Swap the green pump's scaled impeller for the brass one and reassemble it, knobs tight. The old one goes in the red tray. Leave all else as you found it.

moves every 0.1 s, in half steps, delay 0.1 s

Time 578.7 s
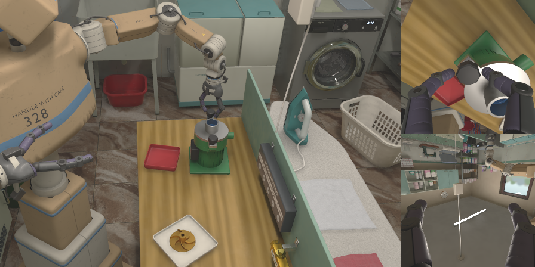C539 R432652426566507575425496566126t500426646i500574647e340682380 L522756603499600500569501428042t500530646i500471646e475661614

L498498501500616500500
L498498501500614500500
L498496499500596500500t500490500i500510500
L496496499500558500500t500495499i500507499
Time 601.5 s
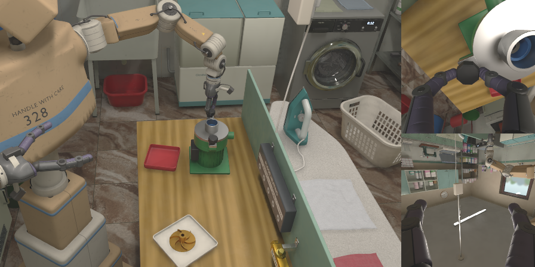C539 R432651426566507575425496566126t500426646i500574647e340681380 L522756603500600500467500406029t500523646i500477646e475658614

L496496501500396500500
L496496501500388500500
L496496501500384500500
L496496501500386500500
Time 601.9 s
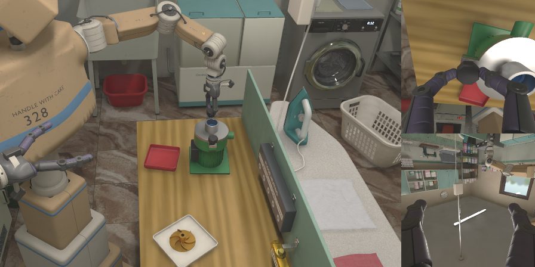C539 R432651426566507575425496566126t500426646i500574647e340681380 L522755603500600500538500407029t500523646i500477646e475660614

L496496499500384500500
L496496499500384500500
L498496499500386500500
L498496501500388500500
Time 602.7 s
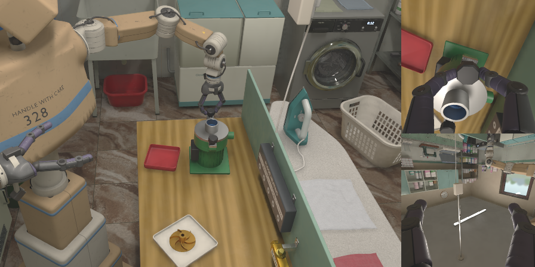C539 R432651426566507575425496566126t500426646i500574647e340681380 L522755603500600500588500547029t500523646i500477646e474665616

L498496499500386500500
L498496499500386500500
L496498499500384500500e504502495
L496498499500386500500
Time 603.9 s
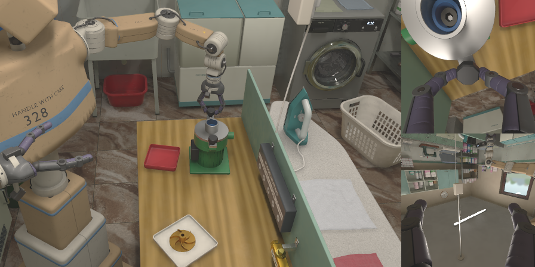C539 R432651426566507575425496566126t500426646i500574647e340681380 L522755603500600500401500516029t500523646i500477646e474667615

L498494499501406498500
L498496501500442500500
L496496499500472500500
hold
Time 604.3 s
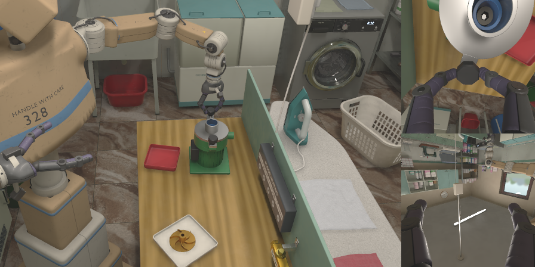C539 R432651426566507575425496566126t500426646i500574647e340681380 L522754603499600500409500460029t500523646i500477646e474667616

hold
hold
L498480508500510500500e498482499
L496466522500524500500e496474505
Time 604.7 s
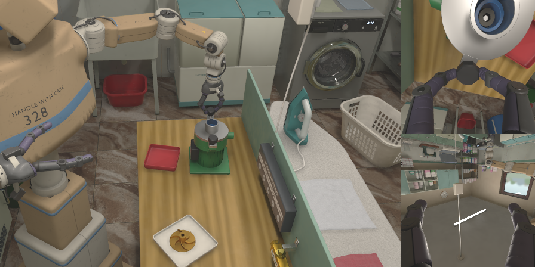C539 R432651426566507575425496566126t500426646i500574647e340681380 L522754603500600500409500458029t500523646i500477646e474667616

L490472551500550500500e491474518
L484494579500572500500e483484522
L476520585500584500500
L467534578500588500500
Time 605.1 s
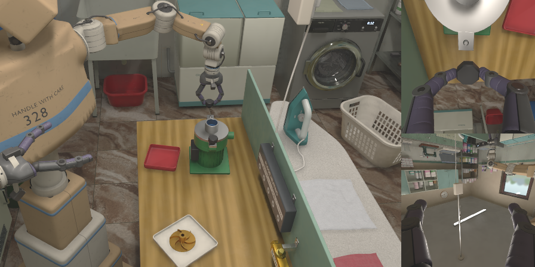C539 R432651426566507575425496566126t500426646i500574647e340681380 L520751615500600500400500497029t500523646i500477646e471662620

L463542566500590500500
L457544556500592500500
L452546545500592500500
L448550537501592498500
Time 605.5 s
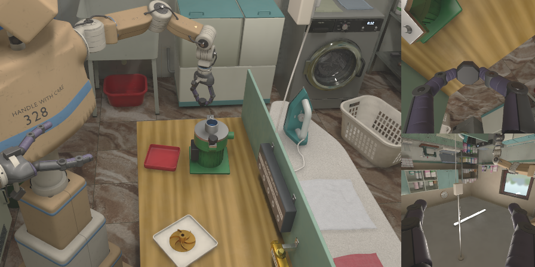C539 R432651426566507575425496566126t500426646i500574647e340681380 L512761628499600500419499558029t500523646i500477646e465665626

L444552528501592498500
L442552521500590500500
L440552512498590499500
L438554505498592499500
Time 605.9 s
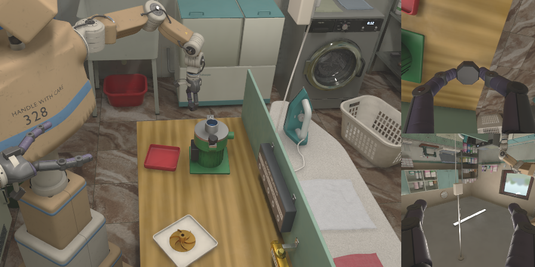C539 R432651426566507575425496566126t500426646i500574647e340681380 L501773634500600500473499596029t500523646i500477646e459667631

L436554499500590500500
L431556493500592500500
L431556487500586500500
L434558483501582498500
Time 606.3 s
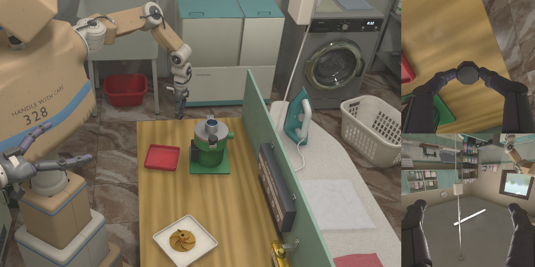C539 R432651426566507575425496566126t500426646i500574647e340681380 L488785634499600500538500593029t500523646i500477646e456669633

L445554480499570498500e504524493
L457548482498554499500e507528490
L476538491500530500500e508526488
L491528495t500485495i500522492e507528490
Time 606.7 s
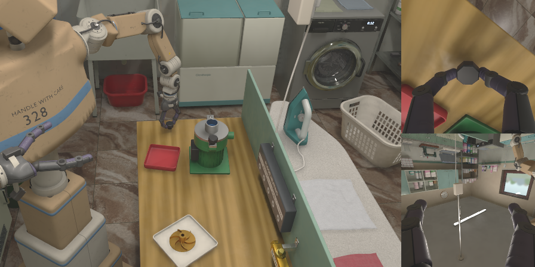C539 R432651426566507575425496566126t500426646i500574647e340681380 L477797630500600500575500566029t500523646i500477646e457673632

L498516499t500495499i500508498e504516493
Lt500501500i500499500
Lt500503500i500497500
L498498501500500500500t500505500i500496500
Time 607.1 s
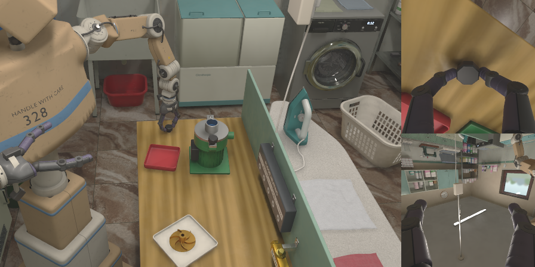C539 R432651426566507575425496566126t500426646i500574647e340681380 L477800630500600500576500565032t500524646i500476646e457677631

Lt500507500i500493500
Li500495500
Lt500503500
hold
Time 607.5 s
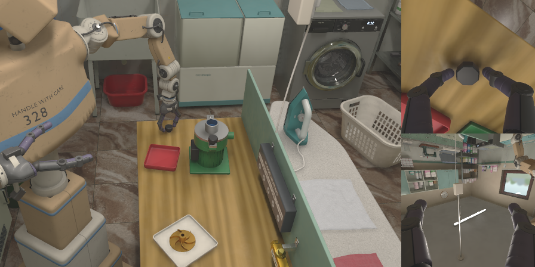C539 R432651426566507575425496566126t500426646i500574647e340681380 L477800630500600500576500565045t500531646i500469646e458677631

hold
L498472499500502500500
L499444496500508500500
L502422478500530500500
L508412457500554500500
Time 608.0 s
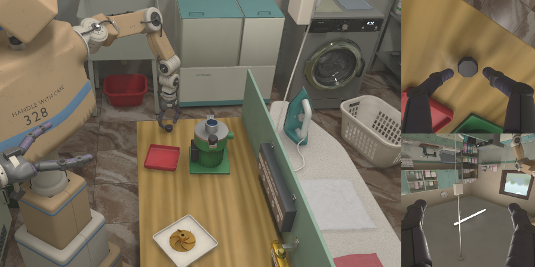C539 R432651426566507575425496566126t500426646i500574647e340681380 L477793629500600500579500561045t500531646i500469646e455673633

L515414440500568500500
L520422431500572500500
L523430425499576502500
L525440428499574502500
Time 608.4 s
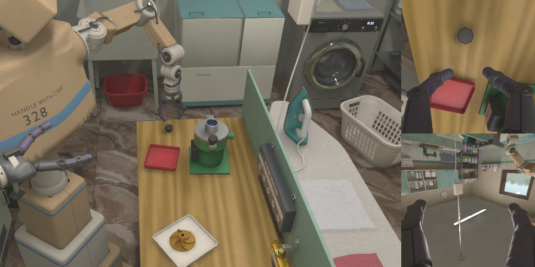C539 R432652426566507575425496566126t500426646i500574647e340681380 L481776616501600500599499517046t500531646i500469646e450666638

L529444427499576502500
L532446430500576500500
L534450433500574500500
L533452435500574500500
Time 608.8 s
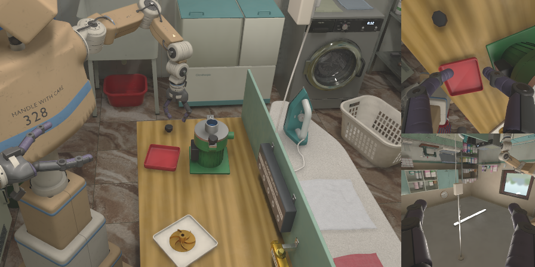C539 R432651426566507575425496566126t500426646i500574647e340681380 L488764602501600500593500463046t500531646i500469646e455666635

L537454434500574500500
L539456434500574500500e555496453
L541458435502572501500
L545458436500574500500
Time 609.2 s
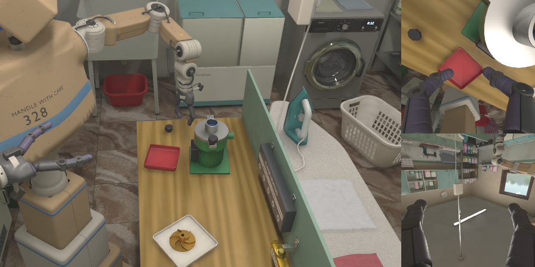C539 R432651426566507575425496566126t500426646i500574647e340681380 L496755588500600500560500420046t500531646i500469646e464666627

L550460433500576500500e555478437
L555462432500576500500e554462426
L563462433500574500500e553452417
L565468433500570500500e547452407
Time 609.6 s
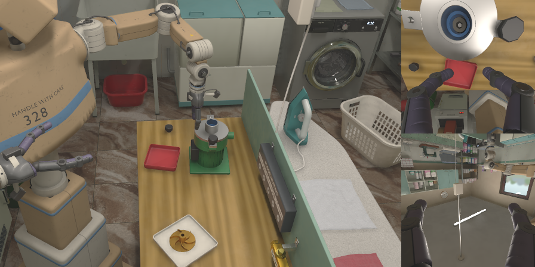C539 R432651426566507575425496566126t500426646i500574647e340681380 L508748573500600500510500401046t500531646i500469646e475662614

L565478439501562498500e539462407
L557488452501550498500e529482419
L540502468499536498500e519500441
L523514484498524499500e511506460
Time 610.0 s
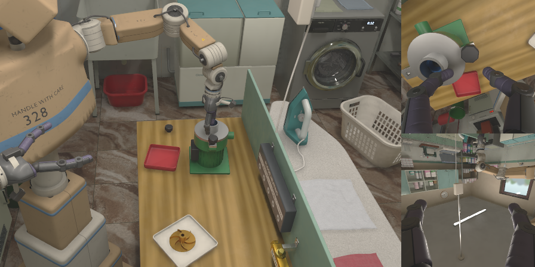C539 R432652425566507575425496566126t500426646i500574647e340681380 L521744561500600500469500405046t500531646i500469646e483654596

L509512496500512500500
L502502501501504498500
hold
L496498501
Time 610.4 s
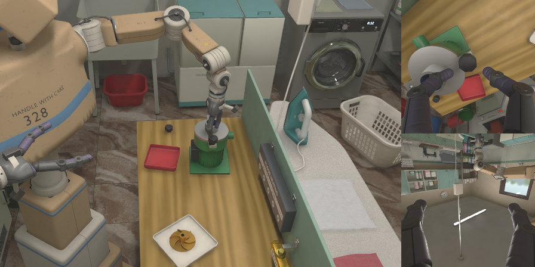C539 R432651425566507575425496566126t500426646i500574647e340681380 L523746560500600500461500408046t500531646i500469646e485654591

hold
L498502501
L498522501
L497542503
